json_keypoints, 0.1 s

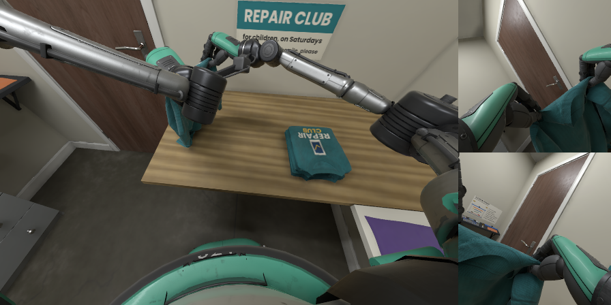R 652 -17 301, 39 59 -71, 55 47 69, 0, tips 15 39 125, 22 53 126, 2 50 126, -12 47 122, -27 49 109. L 503 74 326, 62 23 -75, -61 -45 -65, 0, tips 15 -40 125, 20 -54 127, 3 -54 126, -13 -47 121, -28 -49 109. Base. Head -9 49. Camera 110 -12 534, 58 -10 -81, -15 -99 1
{"right": {"points": [605.5, -87.1, 385.8, 646.5, -21.3, 293.7, 657.4, -11.8, 307.5], "thumb": [15.2, 39.3, 125.5], "index": [21.6, 52.6, 126.3], "middle": [1.9, 50.2, 125.8], "ring": [-12.4, 47.1, 121.9], "little": [-27.2, 48.6, 109.5]}, "left": {"points": [428.3, 45.8, 415.2, 496.8, 69.5, 319.0, 509.0, 78.5, 332.0], "thumb": [14.6, -40.0, 125.3], "index": [20.4, -54.5, 126.7], "middle": [3.1, -54.3, 126.4], "ring": [-12.8, -46.6, 121.2], "little": [-27.5, -48.9, 109.3]}, "base": [0.0, 0.0, 0.000], "head": [-0.150, 0.861]}

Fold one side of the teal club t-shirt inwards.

{"right": {"points": [586.9, -108.6, 359.0, 624.3, -46.1, 263.1, 635.6, -36.0, 276.2], "thumb": [18.9, 73.3, 109.2], "index": [19.2, 32.7, 117.3], "middle": [4.3, 41.5, 121.0], "ring": [-12.4, 47.0, 121.9], "little": [-27.1, 48.6, 109.5]}, "left": {"points": [409.4, 24.5, 386.7, 474.5, 44.9, 287.5, 487.4, 54.0, 299.8], "thumb": [19.2, -73.1, 109.5], "index": [19.4, -33.0, 117.3], "middle": [4.3, -45.6, 121.8], "ring": [-12.8, -46.5, 121.2], "little": [-27.2, -49.0, 109.2]}, "base": [0.1, 0.0, 0.000]}
